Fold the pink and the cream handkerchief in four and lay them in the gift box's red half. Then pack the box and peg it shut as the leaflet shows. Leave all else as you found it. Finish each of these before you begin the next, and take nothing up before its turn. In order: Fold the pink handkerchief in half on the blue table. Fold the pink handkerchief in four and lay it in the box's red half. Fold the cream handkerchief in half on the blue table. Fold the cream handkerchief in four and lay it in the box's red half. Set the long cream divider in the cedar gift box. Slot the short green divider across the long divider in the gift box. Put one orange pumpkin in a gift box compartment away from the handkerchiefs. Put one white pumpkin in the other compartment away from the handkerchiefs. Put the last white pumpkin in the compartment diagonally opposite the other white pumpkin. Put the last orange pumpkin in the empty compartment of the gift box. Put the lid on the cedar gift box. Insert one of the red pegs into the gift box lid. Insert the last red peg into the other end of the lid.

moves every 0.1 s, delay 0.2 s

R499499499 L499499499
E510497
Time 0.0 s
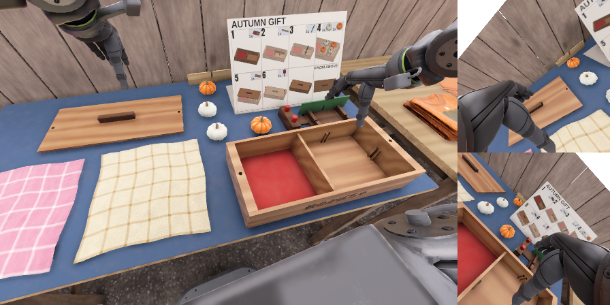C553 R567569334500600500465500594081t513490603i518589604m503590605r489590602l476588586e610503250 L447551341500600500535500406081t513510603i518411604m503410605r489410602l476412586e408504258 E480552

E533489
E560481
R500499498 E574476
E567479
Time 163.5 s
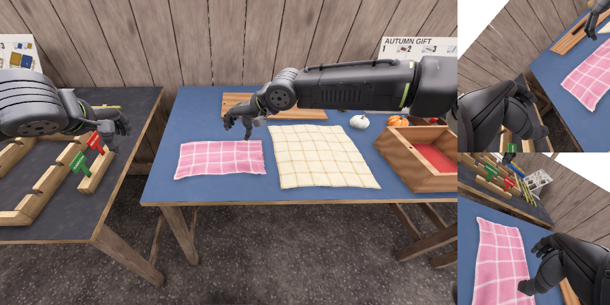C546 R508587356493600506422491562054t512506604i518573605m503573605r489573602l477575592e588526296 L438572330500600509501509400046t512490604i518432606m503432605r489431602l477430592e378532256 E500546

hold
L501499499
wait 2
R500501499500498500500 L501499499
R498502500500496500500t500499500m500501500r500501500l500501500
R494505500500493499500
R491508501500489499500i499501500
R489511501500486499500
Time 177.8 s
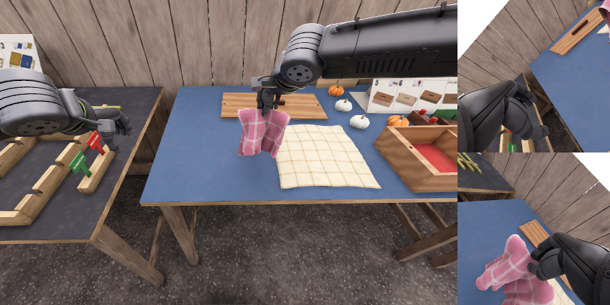C546 R527569353499600501487499599000t512538602i517549605m503550605r489545602l477546592e590509286 L438572330500600509501509400046t512490604i518432606m503432605r489431602l477430592e378532256 E500546

R507499498500508500500
R505499498500506500500
R504500498500504500500
R502499499
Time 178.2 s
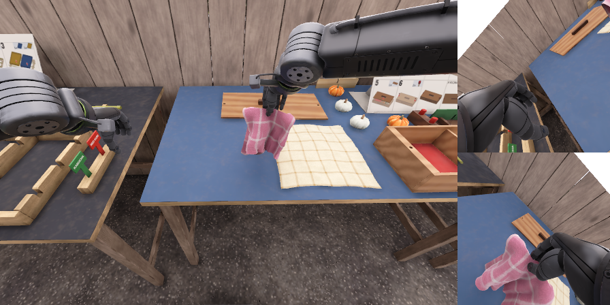C546 R529568353500600501496499600000t512538602i517549605m503550605r489545602l477546592e590507285 L438572330500600509501509400046t512490604i518432606m503432605r489431602l477430592e378532256 E500546

hold
hold
hold
hold
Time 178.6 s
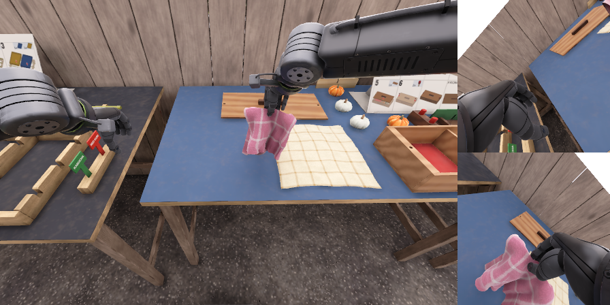C546 R529568353500600500497500600000t512538602i517549605m503550605r489545602l477546592e590507285 L438572330500600509501509400046t512490604i518432606m503432605r489431602l477430592e378532256 E500546

hold
B500497500
B500490500
B500479500
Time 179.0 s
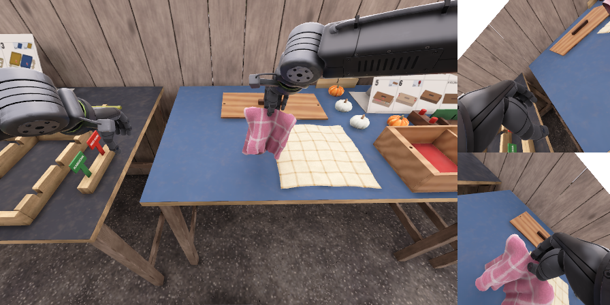C546 R529568353500600500497500600000t512538602i517549605m503550605r489545602l477546592e590507285 L439572330500600509501509400046t512490604i518432606m503432605r489431602l477430592e379532256 E500546

B500467500
B500457500
B500449500
B500442500
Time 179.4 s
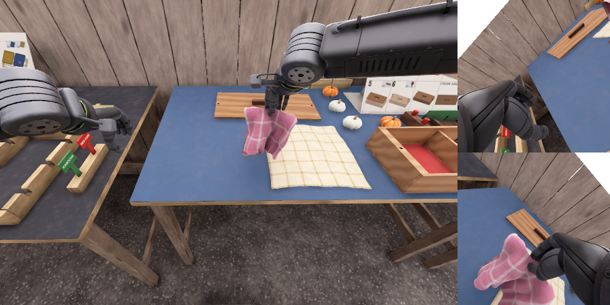C546 R533574359500600500498500600000t512538602i517549605m503550605r489545602l477546592e594513290 L442578337500600509500509400046t512490604i518432606m503432605r489431602l477430592e382538263 E500546

B500437500
B500434500
B500433500
B500433500
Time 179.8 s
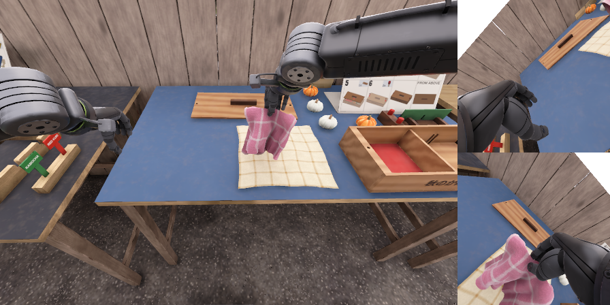C546 R538573353500600500496500600000t512538602i517549605m503550605r489545602l477546592e596512286 L448576330500600509502509400046t512490604i518432606m503432605r489431602l477430592e385536255 E500546

B500436500
B500442500
B500449500
B500456500
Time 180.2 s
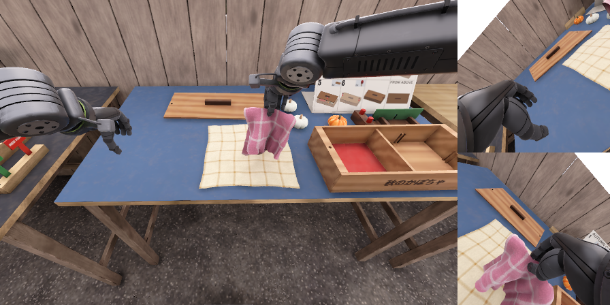C546 R533572355499600500496500600000t512538602i517549605m503550605r489545602l477546592e594511287 L443575331499600509502509400046t512490604i518432606m503432605r489431602l477430592e384536256 E500546

B500466500
B500477500
B500488500
hold
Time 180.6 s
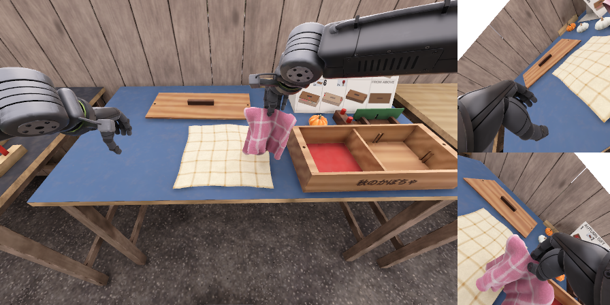C546 R530572357499600500497500600000t512538602i517549605m503550605r489545602l477546592e589511289 L440575333499600509501509400046t512490604i518432606m503432605r489431602l477430592e378536259 E500546

hold
hold
hold
hold
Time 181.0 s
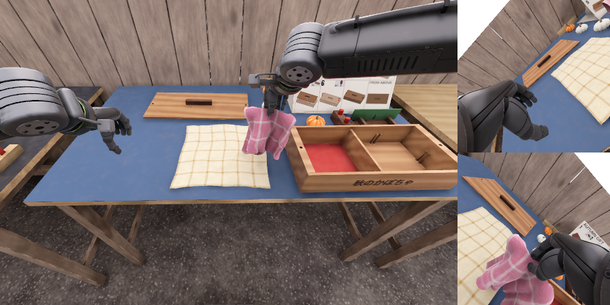C546 R527571357500600500497500600000t512538602i517549605m503550605r489545602l477546592e588511289 L437575333500600509502509400046t512490604i518432606m503432605r489431602l477430592e377536259 E500546

hold
hold
hold
hold
